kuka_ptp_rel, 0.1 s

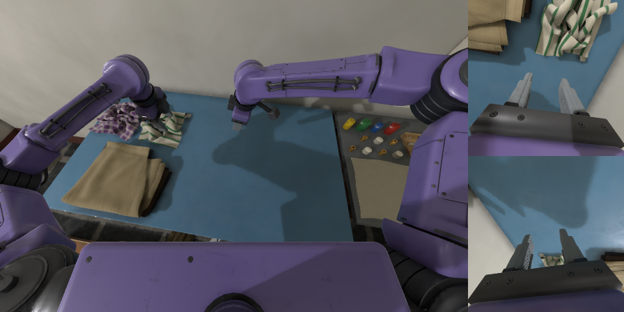R joints 118 22 64 101 -62 -72 19, 523 -18 982, 29 11 -95, -93 25 -26, 50. L joints 71 57 117 110 -65 -116 -13, 520 240 982, 21 -3 -98, 96 -17 21, 50. Torso joints 736. Base. Head 0 60. Camera 117 0 1435, 50 0 -87, 0 -100 0

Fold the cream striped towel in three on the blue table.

R: PTP_REL {A1 0.04, A2 0.06, A3 0.00, A4 0.10, A5 -0.03, A6 0.01, A7 0.03}
L: PTP_REL {A1 0.03, A2 0.01, A3 -0.01, A4 0.07, A5 0.02, A6 -0.03, A7 0.08}
SET_base({forward -0.2, left 0.0, turn_left 3.18})
